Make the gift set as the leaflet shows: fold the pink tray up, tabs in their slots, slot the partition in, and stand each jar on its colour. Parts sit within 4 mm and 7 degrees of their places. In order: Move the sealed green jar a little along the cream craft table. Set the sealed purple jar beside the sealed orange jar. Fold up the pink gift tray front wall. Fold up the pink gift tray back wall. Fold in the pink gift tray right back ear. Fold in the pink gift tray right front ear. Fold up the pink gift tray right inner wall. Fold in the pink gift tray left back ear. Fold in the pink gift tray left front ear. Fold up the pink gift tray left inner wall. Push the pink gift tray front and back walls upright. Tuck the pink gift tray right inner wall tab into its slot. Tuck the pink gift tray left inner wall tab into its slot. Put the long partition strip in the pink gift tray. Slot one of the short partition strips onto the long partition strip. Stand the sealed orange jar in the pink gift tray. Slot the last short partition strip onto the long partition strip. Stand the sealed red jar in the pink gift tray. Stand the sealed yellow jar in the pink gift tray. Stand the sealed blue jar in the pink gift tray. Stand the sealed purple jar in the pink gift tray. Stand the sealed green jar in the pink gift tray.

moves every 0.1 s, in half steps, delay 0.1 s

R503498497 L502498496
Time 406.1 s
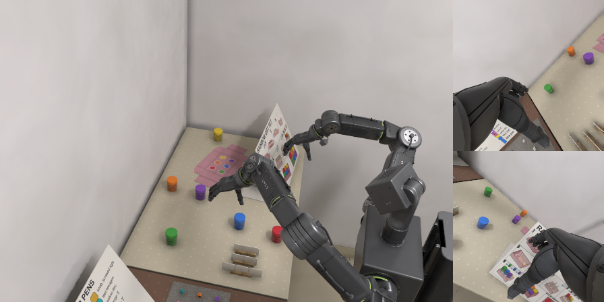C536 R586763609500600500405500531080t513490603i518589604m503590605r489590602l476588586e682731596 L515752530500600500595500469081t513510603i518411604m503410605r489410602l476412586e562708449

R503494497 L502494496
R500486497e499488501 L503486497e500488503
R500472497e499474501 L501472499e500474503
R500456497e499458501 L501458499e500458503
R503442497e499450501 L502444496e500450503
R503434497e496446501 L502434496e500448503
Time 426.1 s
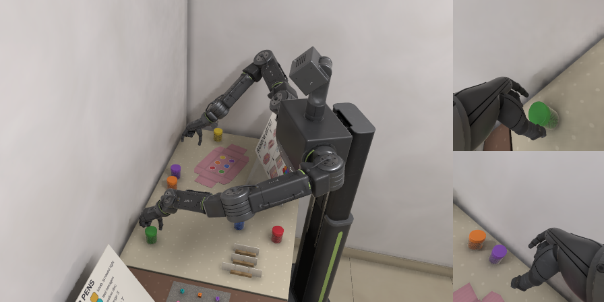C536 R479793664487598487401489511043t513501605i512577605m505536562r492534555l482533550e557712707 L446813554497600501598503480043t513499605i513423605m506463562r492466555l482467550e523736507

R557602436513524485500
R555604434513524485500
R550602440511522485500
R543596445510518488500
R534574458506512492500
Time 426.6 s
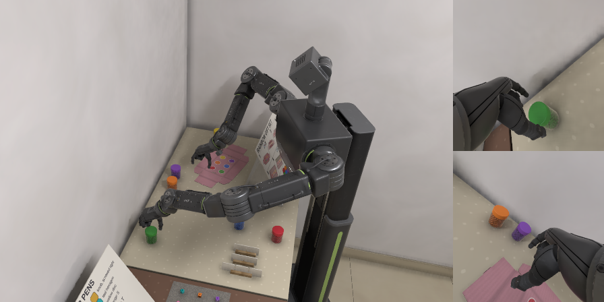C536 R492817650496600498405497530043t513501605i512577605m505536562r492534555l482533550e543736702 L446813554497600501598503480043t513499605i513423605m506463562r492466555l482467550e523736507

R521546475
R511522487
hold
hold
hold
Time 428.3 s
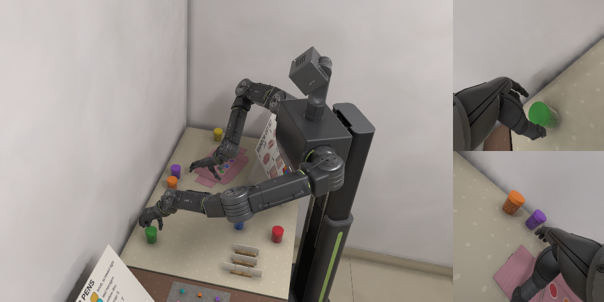C536 R495825646498600501406498533080t512470590i517609590m503610592r489609589l475602574e540742699 L446813554497600501598503480043t513499605i513423605m506463562r492466555l482467550e523736507

R503536497t500504503i500494504m500495504r500496503l501499501
R503534497
R502526500500502500500t500502502
R502520498i500501500
R502512498t500507504i500496502m500497501e490504494
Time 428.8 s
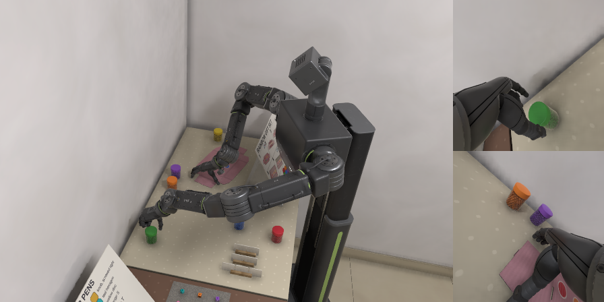C536 R495832646499600500406499533080t512475595i517602596m503603597r490603595l476599577e540746697 L446813554497600501598503480043t513499605i513423605m506463562r492466555l482467550e523736507

Rt500501500i501500500m501500500
R502504500t500506502i500497501m501497501
Rt501512505i500495502m501495502
Rt501513506i500493503
Rt501510505i500496502
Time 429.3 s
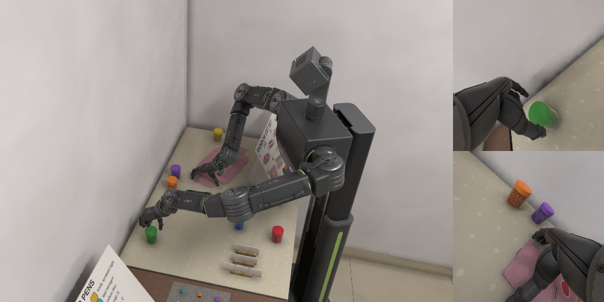C536 R495833646498600500406498534080t512478596i518599597m503603597r490603595l476599577e539746696 L446813554497600501598503480043t513499605i513423605m506463562r492466555l482467550e523736507

Rt501507504i500499501m500496502
Rt500504502i500501500m500497501
R500500500t501514505i500495502m500494502r500493504l500494505
R500494500t502530508i500486505m500489504
R500490500t503543508i500479506m500485505
Rt503541505i500481504m500488503r500497502l500498502
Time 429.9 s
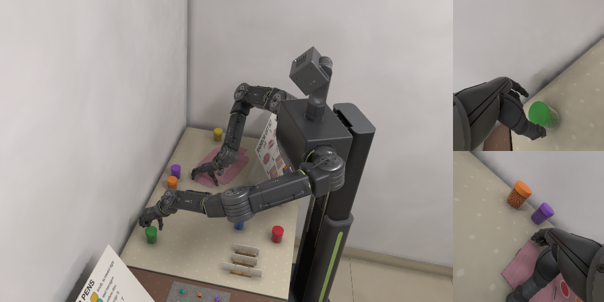C536 R495832646499600500406499534080t512487600i517591601m503595600r490597598l476594581e539745697 L446813554497600501598503480043t513499605i513423605m506463562r492466555l482467550e523736507

Rt503533503i500486503m500493502r500497502l500498502
Rt501533499i499481504m500491503r500493503l500494505
R500506492500498502500t501533497
R499508478500496502500t502535497i500481504m500487503r500490502l501492505
R498510466502494502500r500491501l501493504
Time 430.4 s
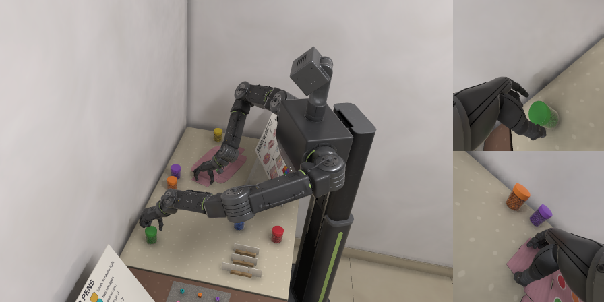C536 R495830645500600500406500534052t513515605i517576606m503582604r490590601l476588585e539745697 L446813554497600501598503480043t513499605i513423605m506463562r492466555l482467550e523736507

R498510455502492502500t503513500i501489502m500496501
R497512451500492500500t503498501i500496500m500503500l500498501
R499512451500492498500t501483501i501503499m500507500
R501512442499490496500t501479501i502503499m500505500r500504500l500503499
R503512432499488496500t502477501i502504499m500504500
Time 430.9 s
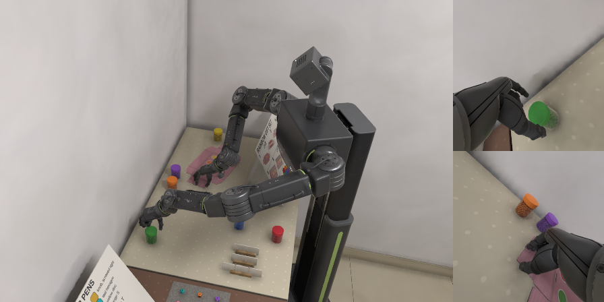C536 R495830637497600501405497530036t510528605i515575607m503578606r490581602l477582589e536750694 L446813554497600501598503480043t513499605i513423605m506463562r492466555l482467550e523736507

R504512419500488498500t505481498i502495498m500490499r500489500l500491503
R503512415500486498500t508477498i502497498m500493500r500492500l500495502
R504510436t510473496i502503498m501499500r500501500l500502499
Rt507474496i502508500m501507501r500509500
R503508487t502487498i500508500m502508501
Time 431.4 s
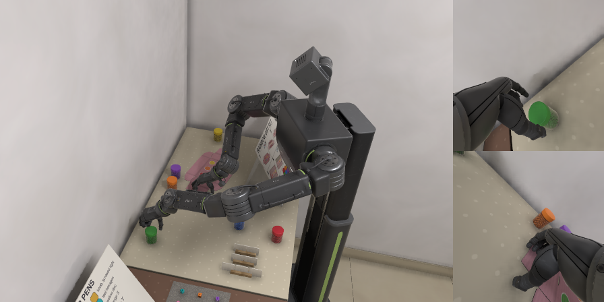C536 R494830623498600501402498522065t513499604i518575605m501577604r490577603l477576591e532757686 L446813554497600501598503480043t513499605i513423605m506463562r492466555l482467550e523736507

Rt498502502i499505501m503508502l499506497
Rt497508503m503507502l499504498
R500500500500500500500t497508502m503507502
Rm503507501
hold
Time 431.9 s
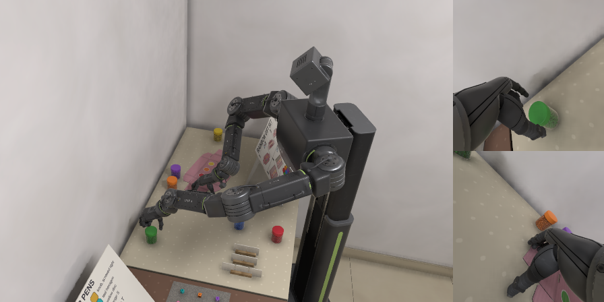C536 R495830622497600501402497521080t513492604i518585606m504584605r490584603l477582589e532758685 L446813554497600501598503480043t513499605i513423605m506463562r492466555l482467550e523736507

hold
R504500499m500501500
R504502489500498498500m499500500
R503506458499492496500m499499500
R503510430497486495500m499497501
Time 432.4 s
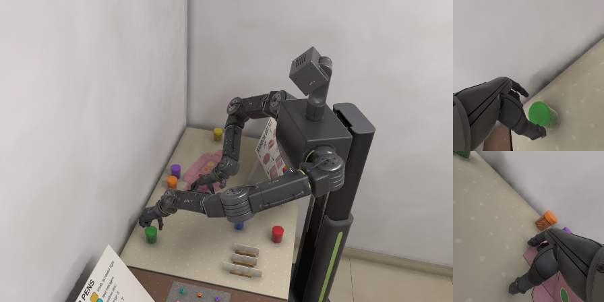C536 R494830621497600501402497521080t512494604i518584606m505589605r490584603l477582589e532758685 L446813554497600501598503480043t513499605i513423605m506463562r492466555l482467550e523736507

R502510409497484495500e445514439
R503510405497484495500m502493502e398474419
R502510409499484496500i500501500m503495502e376446403
R500508416500486498500t502513503i500497501m502497501e389446400
R500506420502486498500t503525503i500490502m502494501e419462405
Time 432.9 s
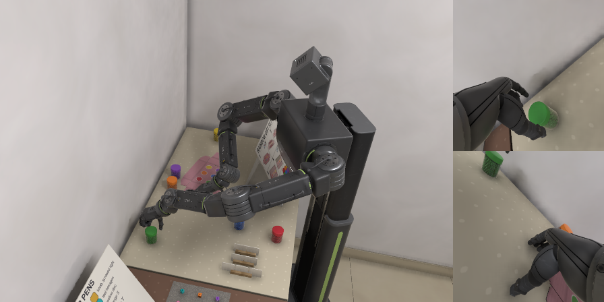C536 R495831605498600500401498512080t510493604i517585606m501591604r490584603l477583588e518758672 L446813554497600501598503480043t513499605i513423605m506463562r492466555l482467550e523736507

R502506418499486496500t505535501i500485502m502490501e445482412
R501508416500486498500t508537500i500484502m502490501e463498418
R501510414500486500500t509527499i501488501m501494501e475508424
R501512414500486500500t509508501i501495500m500494500e483514426
R503512413498486500500t508491502i502502500m500498500e488516429
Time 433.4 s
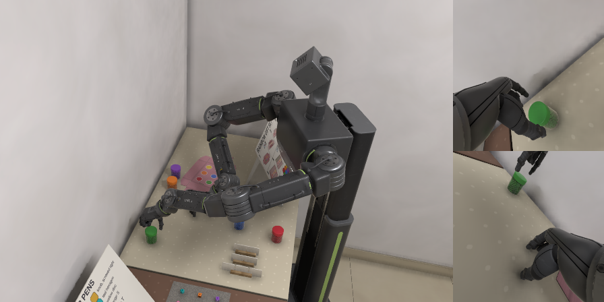C536 R495830588499600500400499502042t504522605i516572608m503581606r490584603l477583588e506753654 L447813555497600501598503480043t513499605i513423605m506463562r492466555l482467550e523736507

R505512413498484498500t506481502i502505499m500501500
R505512413498484498500t508479502i502507499m500503500
R507512412500486498500t511480501i501506499m500503500
R507512412498486500500t512485501i501505499m500503500e500514428
R507510412498486500500t511491500i501503500
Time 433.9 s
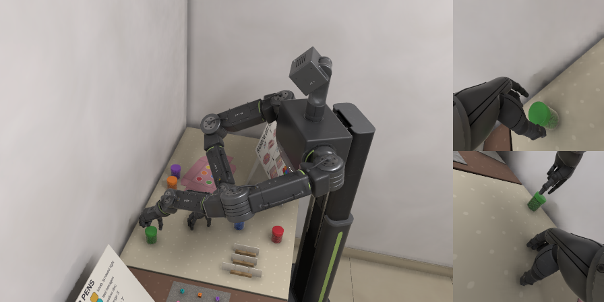C536 R495831569500600501400500491064t503504605i516581606m503582606r490584603l477583588e503755637 L446813554497600501598503480043t513499605i513423605m506463562r492466555l482467550e523736507

R503508413498486500500t508496500
R503508413498486500500t506498500i501500500
R505508413498486500500t504500500e509506430
R505508415500484498500t503502501i500499500
R506508417500484498500
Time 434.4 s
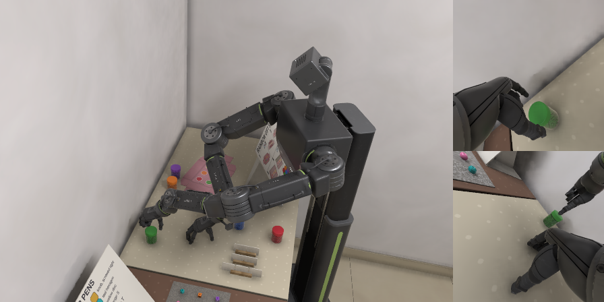C536 R495831553499600500402499482075t509496605i517581607m501585604r490584603l477583588e504757625 L446813554497600501598503480043t513499605i513423605m506463562r492466555l482467550e523736507

R503508423500486498500
R505508431498488498500t503507501i501501499m502498501
R505508439498490498500t503512502i501498500m502496501
R504508446500490498500t503515502i501497500m502495501
R504508452500490498500t504510502i501499500m501496501
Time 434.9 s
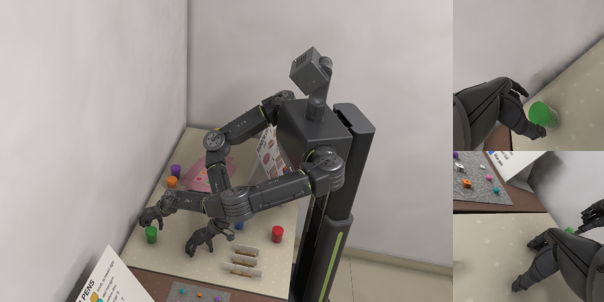C536 R495831537498600500404498473067t508500605i516576607m502583605r490584603l477583588e507757612 L446813554497600501598503480043t513499605i513423605m506463562r492466555l482467550e523736507

R503508458500492498500t505505501i502503499m501499500
R503510469498494498500t506501500i502506498m501501500e514514482
R502510481t506498500i502508498m501502500e515518493
Rt506497500m500502500
Rt505497500i502507498m500502500
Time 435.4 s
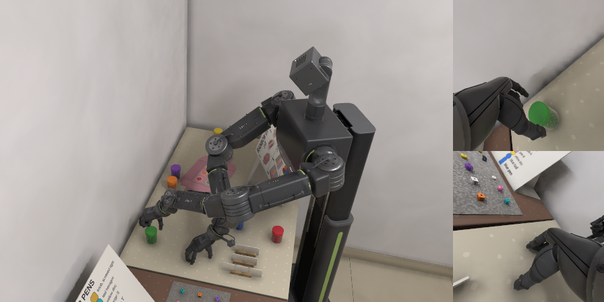C536 R495831530499600500405499468065t508501605i516576608m503581605r490584603l477583588e510759608 L446813554497600501598503480043t513499605i513423605m506463562r492466555l482467550e523736507

Rt505497500i501507498
R503508497t504497500
Rt504497500i501507498m501503501
hold
R504498499t503495499i502509497m501505500r500503499l500503498
R502482500t502489497i501515495m501511498r500509497l500508496
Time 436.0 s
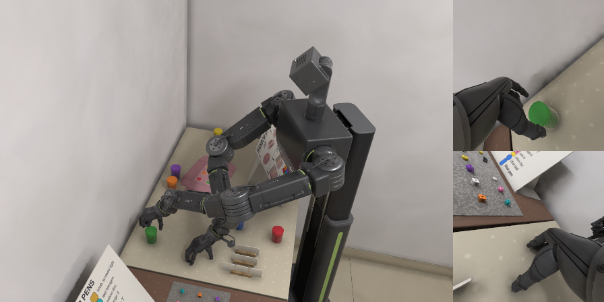C536 R495831530499600499405499468070t510498605i516578607m503582605r490584603l477583588e510759608 L446813554497600501598503480043t513499605i513423605m506463562r492466555l482467550e523736507

R499466523500508498500t500484494i501517493m500513496r500513495l500510494
R493454559498520498500t500485493i500516492m500513494r500512495l499512491
R491458598498530498500i500514493r500508496e469486581
R488466622496532499500e465474592
R486476630498530498500t501499499e461452593
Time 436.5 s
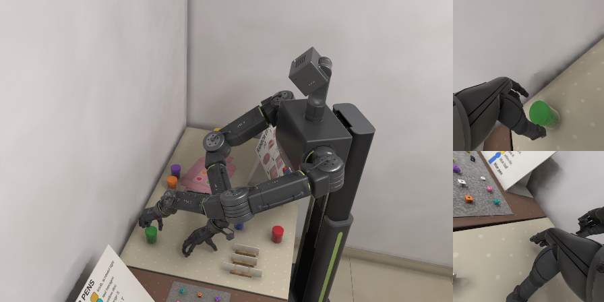C536 R494825537500600498403499477080t512480598i517595601m503599600r490599597l477594581e506757616 L446813554497600501598503480043t513499605i513423605m506463562r492466555l482467550e523736507

R485482633498526498500l500503497e463438590
R485488635500524498500e469436591
R485490635500522500500e477438589
R486490636500522500500e487444595
R488492636500522498500e499454603
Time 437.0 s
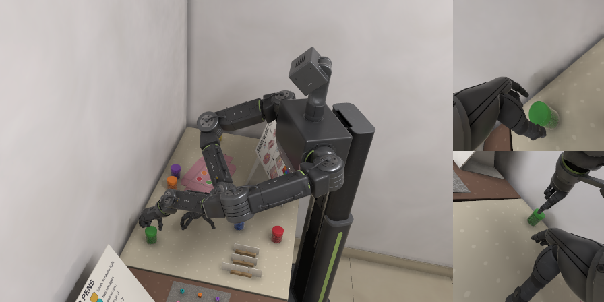C536 R491821565499600495400499496080t512479598i517599600m503600599r490601596l477595581e499746635 L446813554497600501598503480043t513499605i513423605m506463562r492466555l482467550e523736507

R488494636498522498500e512468610
R488496636498522498500e524474614
R486498636498522500500e531476612
R487500634500522500500e542482612
R487506634500524500500
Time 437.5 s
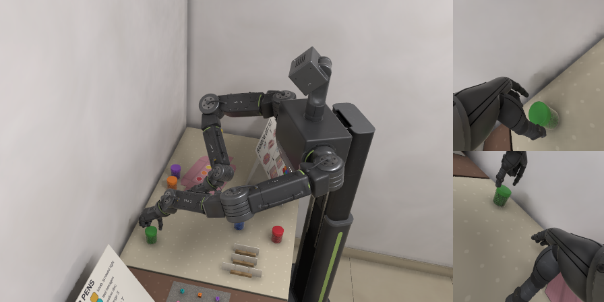C536 R487820593499600493401500511080t512479598i517599600m503600599r490601596l477595580e502739658 L446813554497600501598503480043t513499605i513423605m506463562r492466555l482467550e523736507

R489510632498526500500
R488520622498528500500
R490530603498526500500
R493530571498520500500
R499520541e514500515
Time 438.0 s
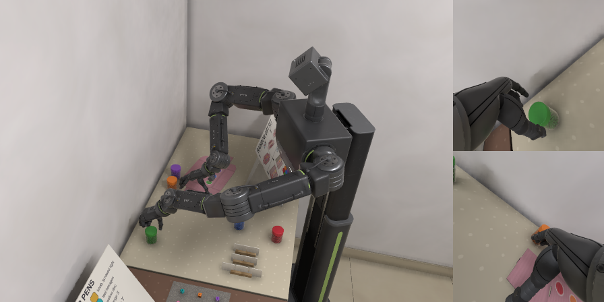C536 R484824622497600492405500531080t512479598i517599600m503600599r490601596l477595580e514737680 L446813555497600501598503480043t513499605i513423605m506463562r492466555l482467550e523736507

R500508516
R501502506502502502500
hold
hold
R502498498500500500500
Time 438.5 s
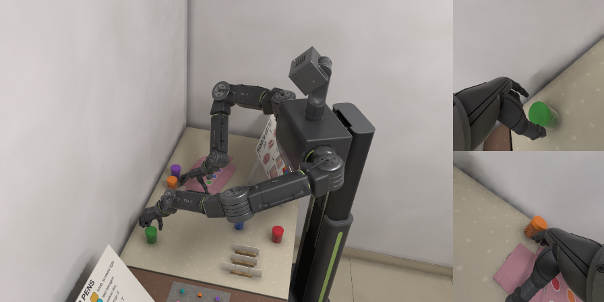C536 R483826625497600492406500534080t512479598i517599600m503600599r490601596l477595580e514737681 L446813554497600501598503480043t513499605i513423605m506463562r492466555l482467550e523736507

hold
hold
R502514498
R502530498t500502501i500494503m500498502r500497502l499494505
R503534497t500508505i500487506m500492505r500491505l499491507
R503526497t500511506m500488506r500488506
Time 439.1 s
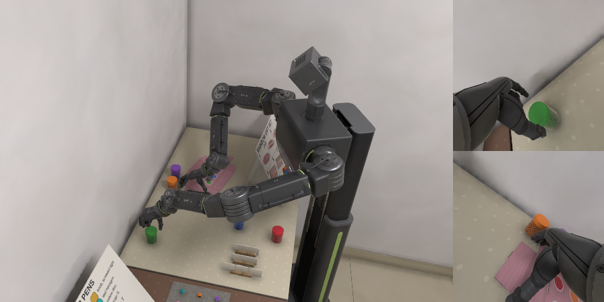C536 R483829625497600492406500534080t512480598i517595602m503599600r490599597l477592583e514738680 L446813554497600501598503480043t513499605i513423605m506463562r492466555l482467550e523736507

R502514498m500489504r500490504
Rt500507502m500496502r500496502
Rt500504501m500496501r500498500
Rr500499500l500502499
hold
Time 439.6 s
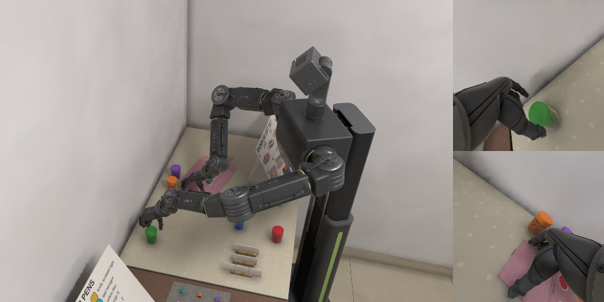C536 R483831625496600492406499535080t512490603i517587605m503591604r490588602l476587586e514740679 L446813554497600501598503480043t513499605i513423605m506463562r492466555l482467550e523736507

hold
hold
R502498500500500500500
hold
hold
Rt500503501i501501500m500498501
R502498500500500500500t500507502i500499500m500497501
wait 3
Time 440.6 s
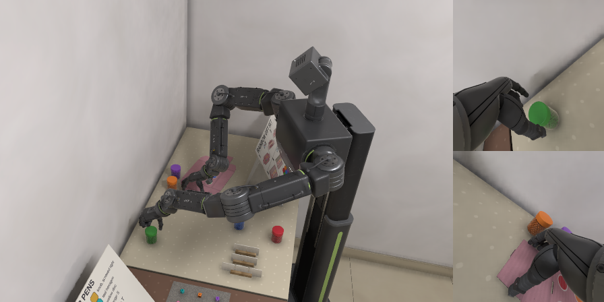C536 R483830625496600493406499535080t512493604i517585605m503588605r490587602l476588586e514740679 L446813554497600501598503480043t513499605i513423605m506463562r492466555l482467550e523736507

hold
R502502498t500503501m500499500r500501500
R503504497t500497499i500505498m500503498r500505498l500503498
Rt500490496i501510496m500508497r500509496l500506495
R502502500t500487494i501511494m500509496r500509496
Rt500488494i500507496l500505496
Rt500492495l500503497
